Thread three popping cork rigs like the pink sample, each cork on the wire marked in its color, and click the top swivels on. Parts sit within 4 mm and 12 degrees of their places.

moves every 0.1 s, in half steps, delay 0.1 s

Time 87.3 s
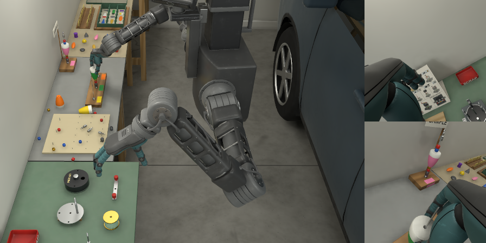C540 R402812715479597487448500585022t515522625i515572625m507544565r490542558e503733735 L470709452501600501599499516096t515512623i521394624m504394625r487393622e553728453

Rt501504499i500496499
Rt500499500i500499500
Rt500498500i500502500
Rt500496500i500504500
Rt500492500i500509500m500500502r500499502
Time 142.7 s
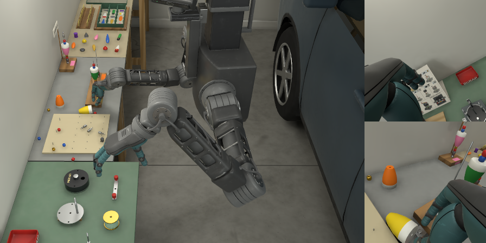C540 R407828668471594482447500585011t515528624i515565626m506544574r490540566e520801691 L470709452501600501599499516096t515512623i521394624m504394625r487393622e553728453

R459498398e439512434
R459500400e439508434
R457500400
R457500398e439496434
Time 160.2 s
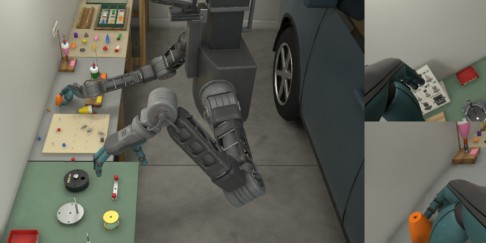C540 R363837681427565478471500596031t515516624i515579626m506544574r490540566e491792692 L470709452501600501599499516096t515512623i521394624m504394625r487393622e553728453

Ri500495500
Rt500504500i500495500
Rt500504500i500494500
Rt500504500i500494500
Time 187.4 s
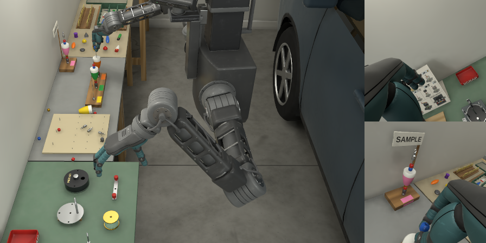C540 R402796741480597487447500585000t516536624i517555625m506544569r490541562e513727737 L470709451501600501599499516096t515512623i521394624m504394625r487393622e553727453

Rt499504499
R500502500t500504499
R500514502
R500530502
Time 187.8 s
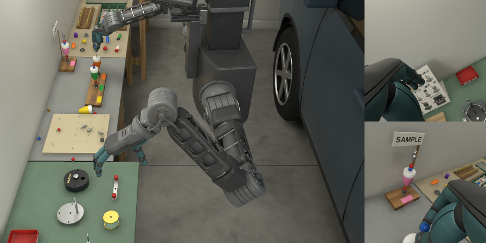C540 R402796741479597487447500585000t515536624i516554625m506544569r490541562e513727737 L470709451501600501599499516096t515512623i521394624m504394625r487393622e553727453

R500544500t500503499
R498548500
R500538500
R498522500
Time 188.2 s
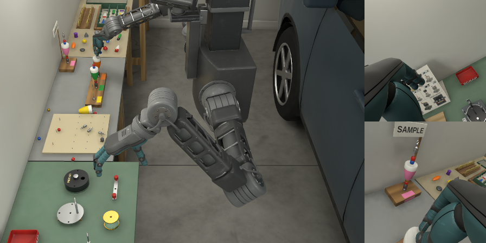C540 R402804741480597487447500585000t515537624i517553624m506544569r490541562e511728737 L470709451501600501599499516096t515512623i521394624m504394625r487393622e553727453

R498510502
R500500500
hold
hold
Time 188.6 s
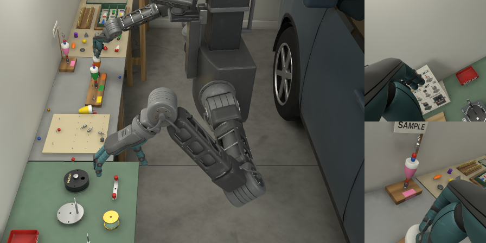C540 R402806741480597487447500585000t515536624i517553624m506544569r490541562e510729737 L470709452500600501599499516096t515512623i521394624m504394625r487393622e553727453

hold
R500500500
hold
hold
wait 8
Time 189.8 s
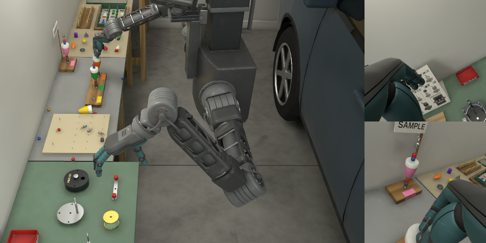C540 R402806741480597487447500585000t515537624i517553624m506544569r490541562e510729737 L470709451501600501599499516096t515512623i521394624m504394625r487393622e553727453

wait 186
R498498500t500499500i499504501m500500501r500499501
Rt501493500i499510501m500500502r500499503
Rt500491501i498513501m500500502r500499504
Ri499510500m500500502
R502500500t500496500m500500502
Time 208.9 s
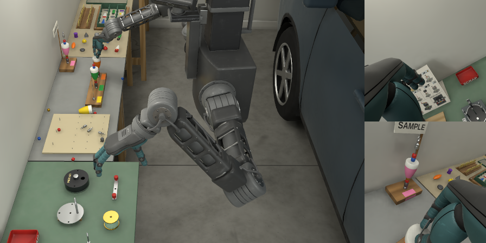C540 R401806741480597487447500585006t515531624i516561625m506544571r490540565e510729737 L470709452500600501599499516096t515512623i521394624m504394625r487393622e553727453

Rm500500502
Rm500500502
R505498503
R509496504
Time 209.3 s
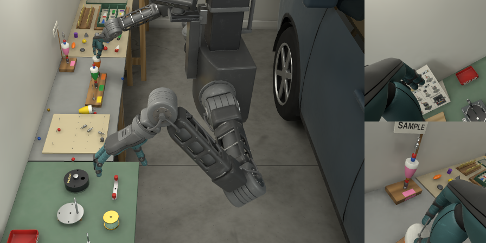C540 R402806741480597487447500585013t515527624i515566625m506544574r490540566e510729737 L470709452501600501599499516096t515512623i521394624m504394625r487393622e553727453

R520494509
R532488508
R550478505502500498500
R564468496
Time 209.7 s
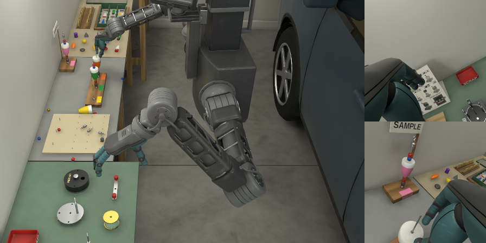C540 R406804742479597487447500585013t515527624i515567625m506544574r490540566e514727738 L470709451500600501599499516096t515512623i521394624m504394625r487393622e553727453

R571462487503500495500
R572460481503500493500
R569460475503500493500
R569460475503500493500
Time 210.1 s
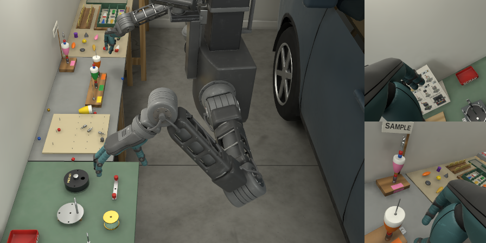C540 R420797740482598489447500585013t515527624i515567625m506544574r490540566e527721738 L470709452500600501599499516096t515512623i521394624m504394625r487393622e553727453

R569460477505500493500e561482491
R567462477503498493500
R556472482501498496500
R543482488501500496500
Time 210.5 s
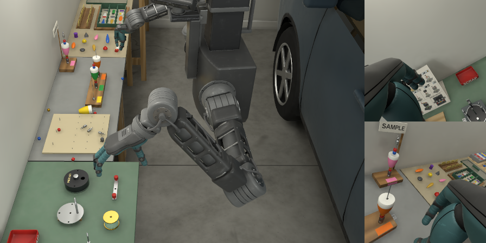C540 R434789735486599492447499585013t515527624i515567625m506544574r490540566e540716736 L470709452500600501599499516096t515512623i521394624m504394625r487393622e553727453

R521490494
R508496497
hold
hold
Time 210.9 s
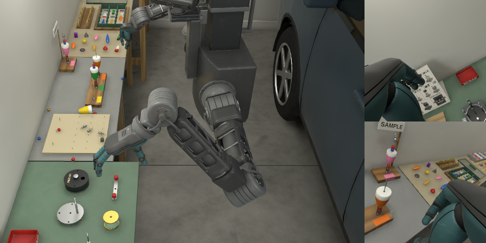C540 R440786734488599493447500585013t515527624i515567625m506544574r490540566e545714735 L470709452500600501599499516096t515512623i521394624m504394625r487393622e553727453

hold
R498500502
R495498507502498498500
R492494512505494495500
R487492517508492490500e480492504
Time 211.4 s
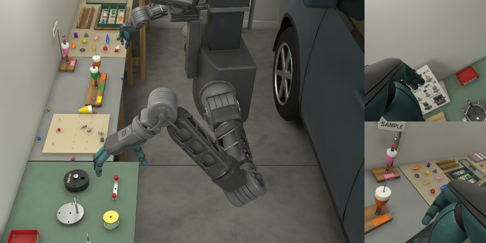C540 R439786734489599493446500584013t515527624i515567625m506544574r490540566e545714735 L470709452501600501599499516096t515512623i521394624m504394625r487393622e553727453

R484490523510490488500e478488504
R478486526512486486500e468490504
R475484529511484484500e466490504
R471482530513480481500e462494505
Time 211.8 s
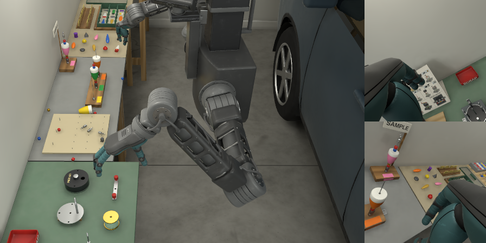C540 R436783740499600501439499579013t515527624i515567625m506544574r490540566e540712736 L470709452501600501599499516096t515512623i521394624m504394625r487393622e553727453

R467482531512478479500e454494504
R463482529510476478500e452498505
R460482526510474476500e448500504
R460484524507472474500e443504502
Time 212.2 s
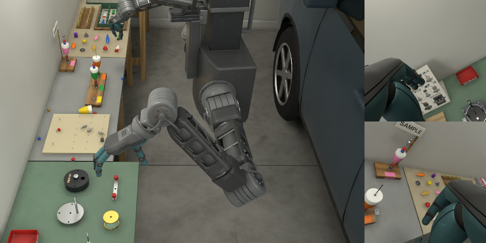C540 R430780746513599509427503568013t515527624i515567625m506544574r490540566e531711737 L470709452501600501599499516096t515512623i521394624m504394625r487393622e553727453

R459488520503470473500e445510502
R461494517499468472500e447516502
R462500515495464472500e445522500
R468508514491464473500e451528499
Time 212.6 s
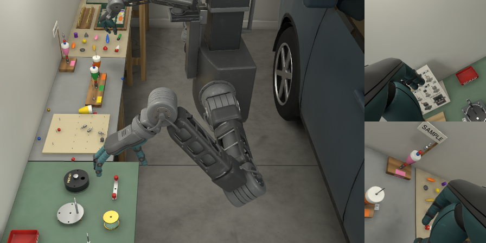C540 R422777750530594515416518551013t515527624i515567625m506544574r490540566e520713737 L470709452501600501599499516096t515512623i521394624m504394625r487393622e553727453

R474516515485462476500e455534498
R481524518482462479500e459542497
R489532518478462482500e465548496
R500540520475462484500e471550497
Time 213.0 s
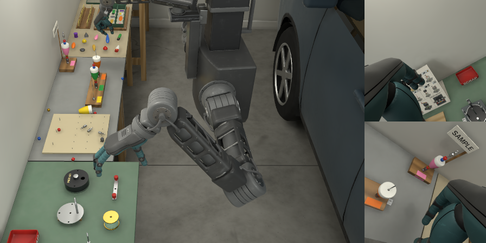C540 R417781753541590515410537524013t515527624i515567625m506544574r490540566e510720737 L470709452501600501599499516096t515512623i521394624m504394625r487393622e553727453

R511548526471464487500e477548496
R522554531468464492500
R535560534467466496500
R546564538468470502500
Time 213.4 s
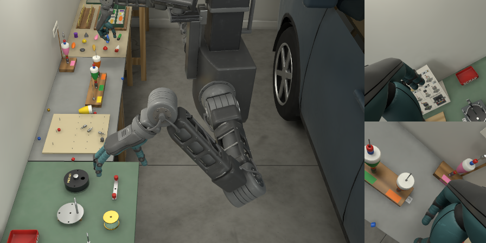C540 R420791759546589507412546491013t515527624i515567625m506544574r490540566e505730736 L470709451500600501599499516096t515512623i521394624m504394625r487393622e553728453

R556568540467474506500
R565568543470478512500
R573566543472482515500
R579562544475486517500
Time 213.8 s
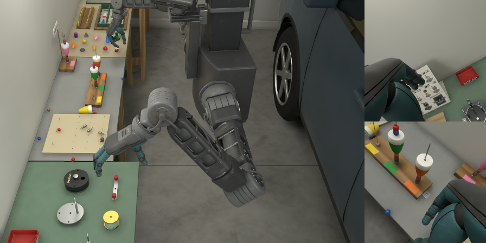C540 R432805767541591494414536466013t515527624i515567625m506544574r490540566e505732736 L470709452500600501599499516096t515512623i521394624m504394625r487393622e553727453

R583558542477488519500
R584554537481492520500
R583548533486496521500
R579542532488498521500e572624491
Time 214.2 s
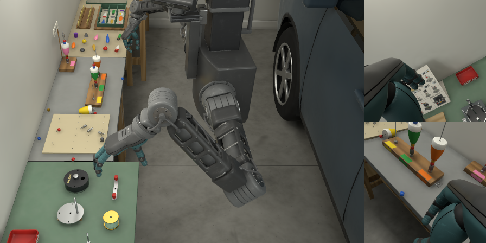C540 R449818775530594482413519455013t515527624i515567625m506544574r490540566e507733736 L470709451500600501599499516096t515512623i521394624m504394625r487393622e553728453

R574536527491498518500e581672477
R593534542493504520500e589662477
R642534573495514519500
R670534593497522517500
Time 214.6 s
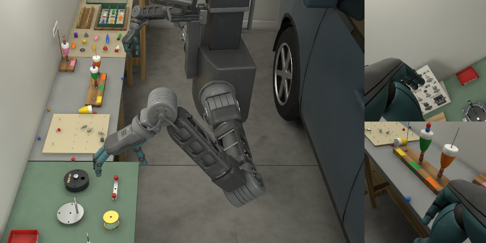C540 R447822770523595479417508445013t515527624i515567625m506544574r490540566e509743735 L470709451500600501599500516096t515512623i521394624m504394625r487393622e553727453

R667530589499524514500
R641526567498522511500
hold
hold
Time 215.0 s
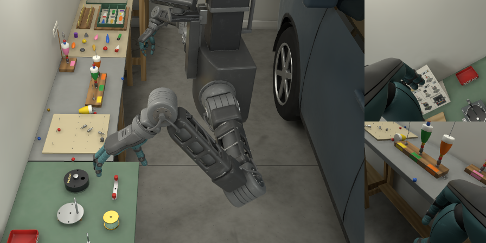C540 R470827782513596475411500454013t515527624i515567625m506544574r490540566e520756733 L470709452500600501599499516096t515512623i521394624m504394625r487393622e553727453

hold
hold
hold
hold
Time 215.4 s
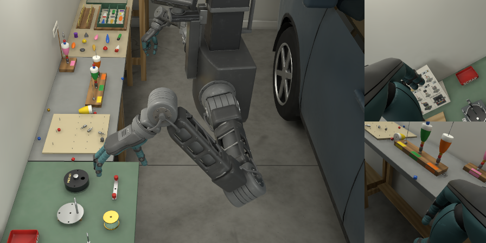C540 R469827782513596475411500454013t515527624i515567625m506544574r490540566e522757733 L471709452501600501599499516096t515512623i521394624m504394625r487393622e553727453

hold
R496498501
hold
hold
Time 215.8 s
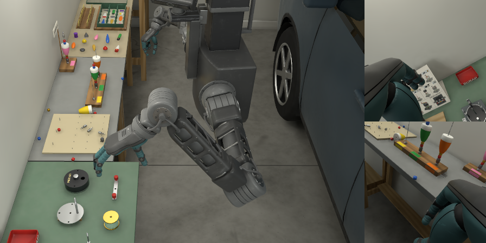C540 R469827782513596475411500454013t515527624i515567625m506544574r490540566e521757733 L470709452501600501599499516096t515512623i521394624m504394625r487393622e553727453

hold
R495500497i500501500
R490500492t500503500i500497500m500500499r500500499
R481502483500498500500t500499500i500501500m499500500r500501500
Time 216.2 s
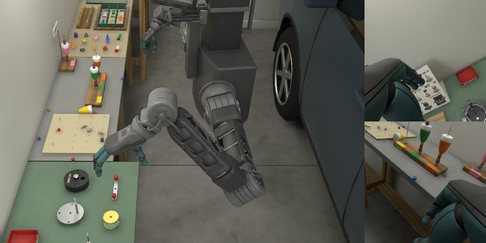C540 R468827782513596475411500454013t515527624i515567625m506544574r490540566e521757733 L470709452501600501599499516096t515512623i521394624m504394625r487393622e553727453

R469502475500496500500t500503500i500497500m500500499r500500499
R448504459500494500500t500499500i499500500m500500501r500500501
R431506446500494500500t500503499i500497499m500500499r500500499
R424508439500494500500t500499500i499500500m500500501r500500501
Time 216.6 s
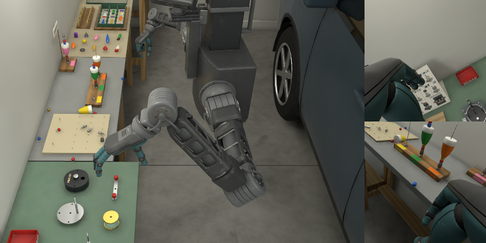C540 R460827775514596476413500451011t515529624i515565625m506543574r490540566e523758732 L470709452501600501599499516096t515512623i521394624m504394625r487393622e553727453

R421506437500494500500i500501500e483506497
R422504439500492500500i500501501
R422504439500492500500
R422506439498492502500
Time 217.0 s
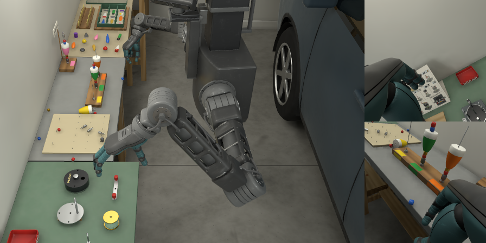C540 R444828762516596477415501447011t515528624i515566626m506543574r490540566e519760731 L470709452501600501599499516096t515512623i521394624m504394625r487393622e553727453

R426510441498494502500
R441514448500494502500
R462522458
R483524475500498500500
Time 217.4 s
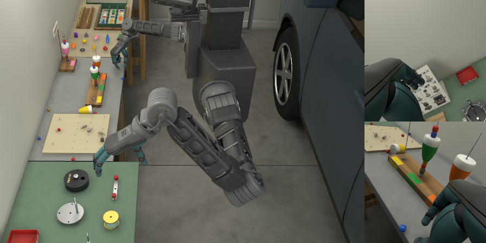C540 R430831750516596478418500443011t515528624i515566626m506543575r490540566e511763729 L470709452501600501599499516096t515512623i521394624m504394625r487393622e553727453

R497520486500498500500
R501510496
hold
hold
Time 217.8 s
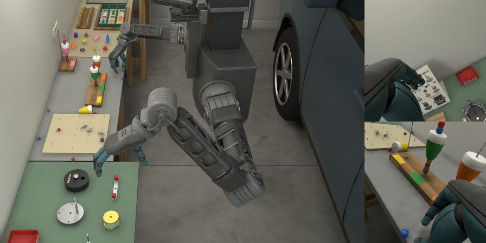C540 R429834748516596478419500442011t515528624i515566626m506543575r490540566e510766727 L470709452501600501599499516096t515512623i521394624m504394625r487393622e553727453

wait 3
R504502499
R504502501
hold
R500500500
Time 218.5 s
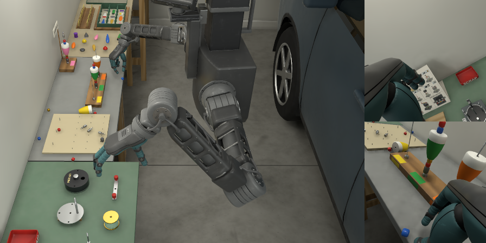C540 R430834748516596478419500442011t515528624i515566626m506543575r490540566e511766727 L470709452501600501599499516096t515512623i521394624m504394625r487393622e553727453

hold
hold
R500500502500502500500
R503498504500504500500
R503498506502508500500
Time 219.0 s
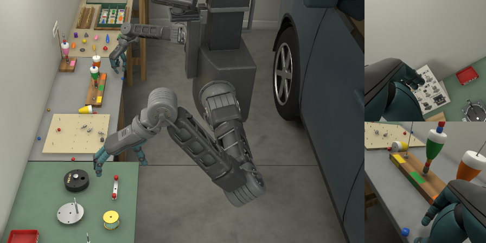C540 R430834748516596478418500443011t515528624i515566626m506543575r490540566e511766727 L470709452500600501599499516096t515512623i521394624m504394625r487393622e553727453

R505498505504512499500
R505498507508522499500e541488513
R508496509510530498500
R510494508510536498500
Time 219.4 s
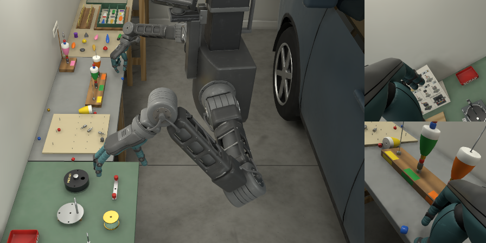C540 R431834749514597480412503453011t515528624i515566626m506543575r490540566e516765729 L470709451500600501599499516096t515512623i521394624m504394625r487393622e553727453

R510492508510536498500
R509492504512536498500
R509490502512536500500
R508490499512536500500
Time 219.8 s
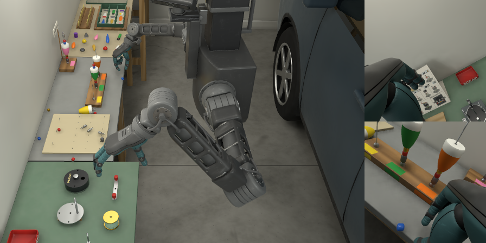C540 R432832751511598485403507478011t515528624i515566626m506543575r490540566e528762731 L470709452500600501599499516096t515512623i521394624m504394625r487393622e553727453

R507490495510536498500e542478504
R507490493510536498500
R508492490510536498500e534492498
R508496488510536498500e533512490
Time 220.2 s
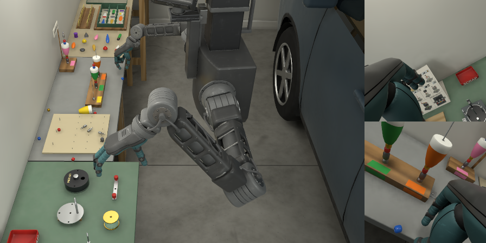C540 R434830750508599490400509504011t515528624i515566626m506543575r490540566e537758732 L470709452500600501599499516096t515512623i521394624m504394625r487393622e553727453

R508498486512536498500e526516489
R506498487512536498500
R506500487512536498500
R503504485510536498500
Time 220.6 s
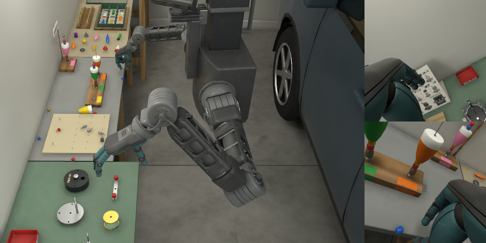C540 R435830748507600496405508530011t515528624i515566626m506543575r490540566e542760730 L470709452501600501599499516096t515512623i521394624m504394625r487393622e553727453

R501506486510536500500
R500506488512536500500
R500510490512536498500
R498510490512536498500
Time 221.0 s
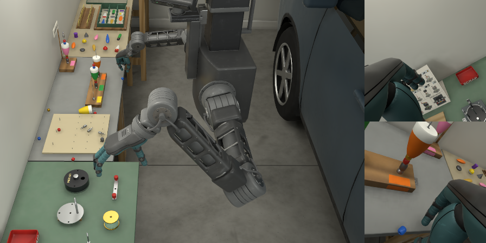C540 R436831745508600502416505554011t515528624i515566626m506543575r490540566e543765728 L470709452501600501599499516096t515512623i521394624m504394625r487393622e553727453

R497512492510536498500e477518494
R497510494510530498500
R495508497508524499500
R497508496506518499500
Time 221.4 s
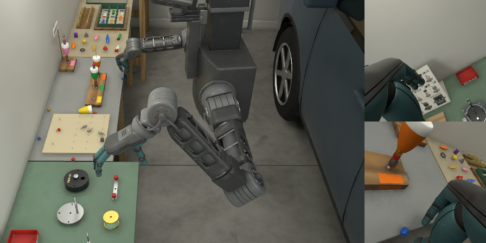C540 R435833744510599507431502572011t515528624i515566626m506543575r490540566e539769726 L470709452501600501599499516096t515512623i521394624m504394625r487393622e553727453

R499508496504512499500
hold
hold
hold
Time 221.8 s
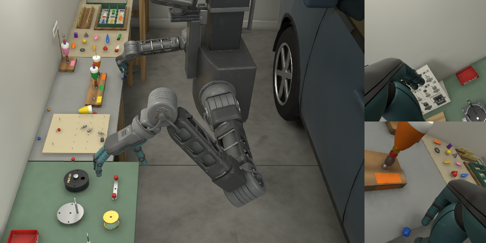C540 R435834744511599509437500577011t515528624i515566626m506543575r490540566e536771725 L470709452501600501599499516096t515512623i521394624m504394625r487393622e553727453

R498498500500498500500
R498496500498496500500
R500492502496490501500
R500488502494484501500
R499482504492476501500
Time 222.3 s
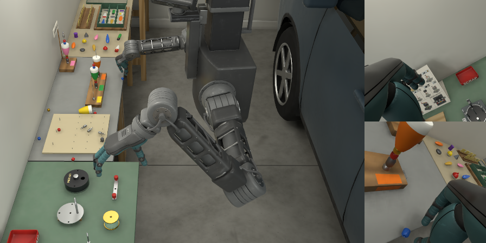C540 R435833744510599508434501575011t515528624i515566626m506543575r490540566e537770726 L470709451500600501599499516096t515512623i521394624m504394625r487393622e553727453

R497478505489468504500
R497478507487464505500
R497478507487464505500
R495478507487464505500e511468514
